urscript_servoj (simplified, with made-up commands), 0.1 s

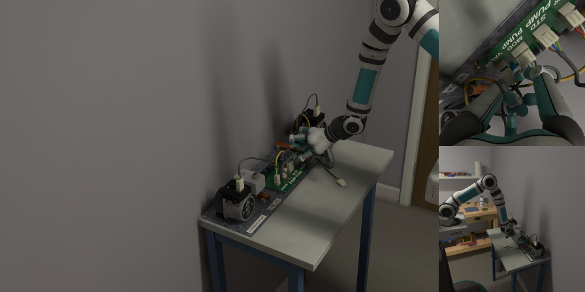R joints 15 50 119 -28 -39 17, 651 -79 60, 75 11 -65, 66 -8 75, 39, tips 0 28 100, 17 -3 143, 16 22 108, -16 22 108, -17 -6 144. Torso joints 805. Base. Camera -16 1241 1010, 52 -68 -52, -82 -56 -9
servoj([0.2595, 0.8655, 2.0719, -0.4926, -0.6828, 0.2997])
rq_move(193)
set_thumb([0.000, 0.028, 0.100])
set_index([0.017, -0.003, 0.143])
set_middle([0.016, 0.022, 0.108])
set_ring([-0.016, 0.022, 0.108])
set_little([-0.017, -0.006, 0.144])
set_torso([0.805])
set_base([0.000, 0.000, 0.0000])

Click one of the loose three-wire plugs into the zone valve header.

servoj([0.2565, 0.8672, 2.0707, -0.4816, -0.6836, 0.2879])
rq_move(192)
set_index([0.003, -0.003, 0.136])
set_middle([0.016, 0.022, 0.109])
set_ring([-0.016, 0.022, 0.109])
set_little([-0.005, -0.002, 0.136])
set_base([0.000, 0.000, -0.0002])
